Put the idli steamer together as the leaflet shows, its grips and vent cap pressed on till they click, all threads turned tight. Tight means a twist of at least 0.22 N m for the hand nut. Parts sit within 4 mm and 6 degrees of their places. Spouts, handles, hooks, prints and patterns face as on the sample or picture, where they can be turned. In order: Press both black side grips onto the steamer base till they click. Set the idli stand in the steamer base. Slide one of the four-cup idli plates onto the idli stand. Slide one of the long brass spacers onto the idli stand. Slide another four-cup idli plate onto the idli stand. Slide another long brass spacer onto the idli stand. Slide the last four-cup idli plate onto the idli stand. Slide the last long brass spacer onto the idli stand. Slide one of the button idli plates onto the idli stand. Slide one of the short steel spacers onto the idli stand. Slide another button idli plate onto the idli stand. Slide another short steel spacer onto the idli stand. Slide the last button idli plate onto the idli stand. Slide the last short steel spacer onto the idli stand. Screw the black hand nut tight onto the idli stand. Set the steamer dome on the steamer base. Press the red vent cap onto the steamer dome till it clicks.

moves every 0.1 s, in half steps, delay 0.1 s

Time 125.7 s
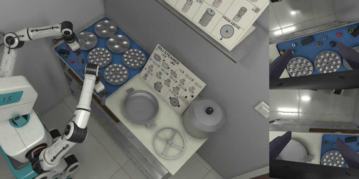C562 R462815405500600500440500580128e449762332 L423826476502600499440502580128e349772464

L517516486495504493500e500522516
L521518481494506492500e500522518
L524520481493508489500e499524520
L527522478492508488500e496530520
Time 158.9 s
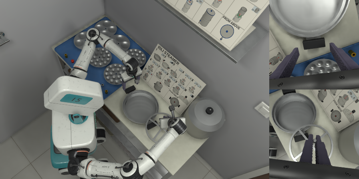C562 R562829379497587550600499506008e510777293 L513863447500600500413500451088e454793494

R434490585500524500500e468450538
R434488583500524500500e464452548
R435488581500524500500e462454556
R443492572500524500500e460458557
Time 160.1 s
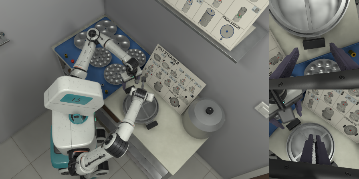C562 R532832417516587547595500469008e493758317 L513863447500600500413500451088e454793494

hold
hold
R498498498502500498500
R497502495504500499500
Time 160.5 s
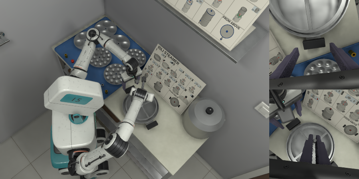C562 R532832417516587547595500469008e493759317 L513863447500600500413500451088e454793494

R495504493506500499500
R497504493
R497504495504500499500
R497504495
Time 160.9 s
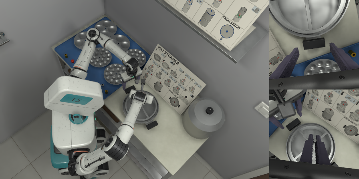C562 R532834416517584551595500469008e493758314 L513863447500600500413500451088e454793494

R497504495502500498500
R499506496
R498506498
R499506496
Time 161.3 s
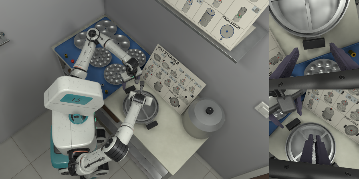C562 R531836415517584552595500469008e493758313 L513863447500600500413500451088e454793494

R499506496
R498506498
R498508498
R498508498
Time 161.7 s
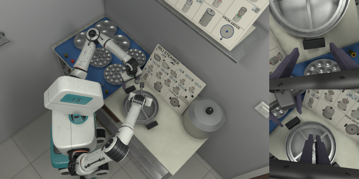C562 R531837415517584552595500469008e494758313 L513863447500600500413500451088e454793494

R500506500
R500506502
R500508502498500502500
R500508502
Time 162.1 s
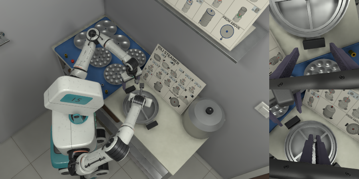C562 R531840415517584552595500469008e494759314 L513863447500600500413500451088e454793494

R501506504
R502504502498500500500
R502506502
R500506502498500500500
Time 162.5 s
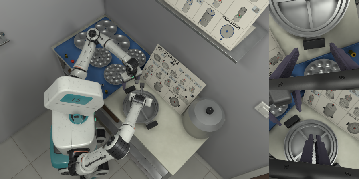C562 R532842416516585550595500469008e495759316 L513863447500600500413500451088e454793494

R500506502498500502500
R500506502
R501508504
R502506502498500500500
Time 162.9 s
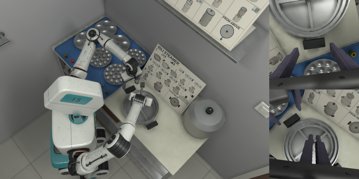C562 R532844416516586549595500469008e496760317 L513863447500600500413500451088e454793494

R500506502
R500506502
R500508500
R500506498
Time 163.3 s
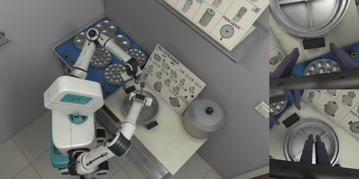C562 R532847417516586548595500469008e496761319 L513863447500600500413500451088e454793494

R498502500
hold
hold
hold
R500500500500500500526
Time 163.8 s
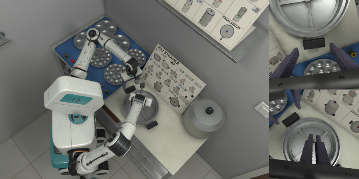C562 R532848417516587548595500469008e496762319 L513863447500600500413500451088e454793494

hold
hold
hold
hold
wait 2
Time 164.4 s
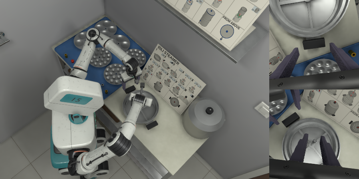C562 R532847417516586548595500469034e497762319 L513863447500600500413500451088e454793494

hold
R495490483
R489476465500500500504 L500500500500500500460
R484458450 L500498500500500500460
R482446445 L500500500500500500460
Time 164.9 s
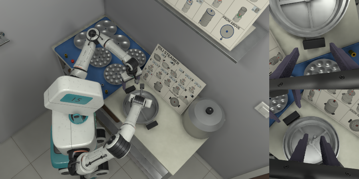C562 R531845413516586548595500469034e495760315 L513863447500600500413500451088e454793494

R486438458
R491438476e478484469 L500500500500500500460
R496452491 L500500500500500500473
R498468498
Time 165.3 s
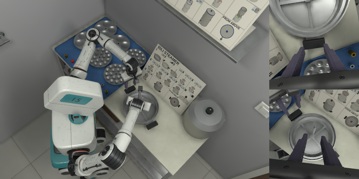C562 R528832404516586548595500469038e490755304 L513863447500600500413500451047e454793494

R502484500
hold
hold
R500500500
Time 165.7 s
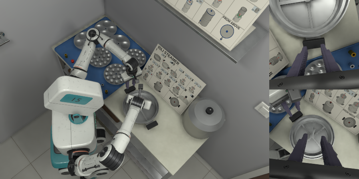C562 R528828404516587548595500469038e489755304 L513863447500600500413500451038e454793494

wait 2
B500500502
B500500507
B500500514
B500500522
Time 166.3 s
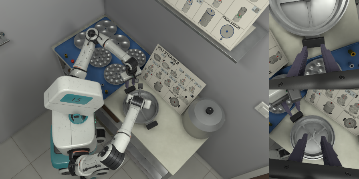C562 R527828405515586548595500470038e490755304 L511863448500600500414500449038e453793494

R500500502 B500500529
L498500501 B500500536
B500500542
B500500549
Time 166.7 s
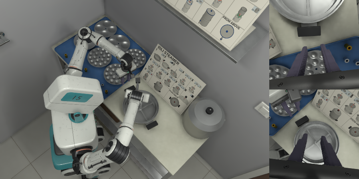C562 R522828415510586549598500480038e494755310 L503863456500600500419500441038e442793496

B500500555
R497500501 B500500560
B500500564
R499500502500498500500 L499500502 B500500569
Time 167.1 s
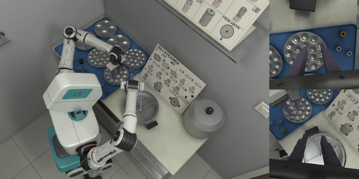C562 R512828431501587550600500497038e502754322 L485863468500600500431500428038e419793497

B500500573
R500500500 B500500576
B500500578
B500500580
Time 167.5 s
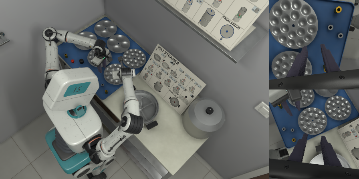C562 R494828449490587549598500521038e510755341 L460863479500600500449500414038e390793492

B500500581
B500500582
B500500581
B500500580
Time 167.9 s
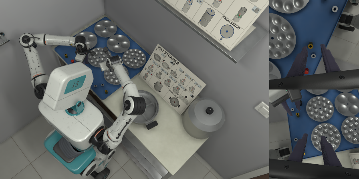C562 R467828465476587544588500547038e513755368 L426863484500600500475500403038e352793475

B500500579
B500500577
B500500574
B500500570
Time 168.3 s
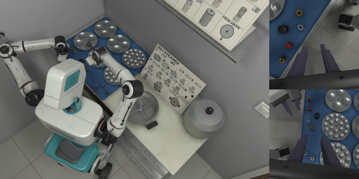C562 R442828472467587537574500567038e510755389 L397863481500600500499500400038e327793454

B500500566
B500500562
B500500557
B500500550
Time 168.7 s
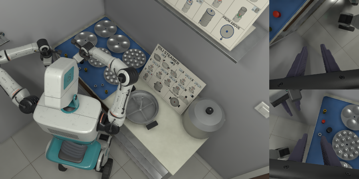C562 R423828474461587531562500579038e505755401 L378863474500600500516500401038e315793438

L502500500 B500500544
R502500500 B500500538
B500500531
B500500524
